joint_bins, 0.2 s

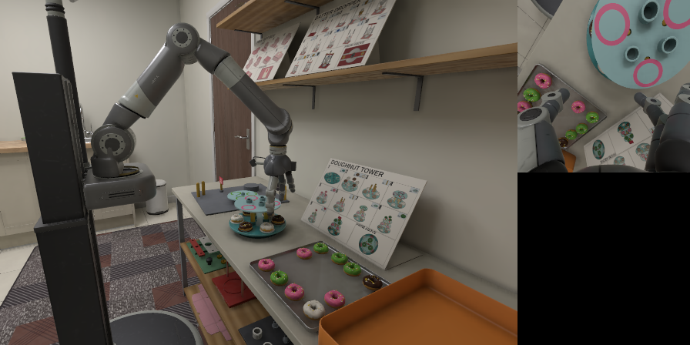R joints 8 32 -19 105 0 53 -90, 549 -211 911, -1 1 -100, 75 66 0, 116, tips 0 -73 176, 30 125 157, 0 66 178, -30 125 157. Torso joints 740. Base. Camera 52 -991 1246, 46 85 -24, 88 -48 0

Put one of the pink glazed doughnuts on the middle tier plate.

140 143 122 112 137 131 118 166 128 131 128 128 128 128 128 123 128 128 128 128 128 128 128 128
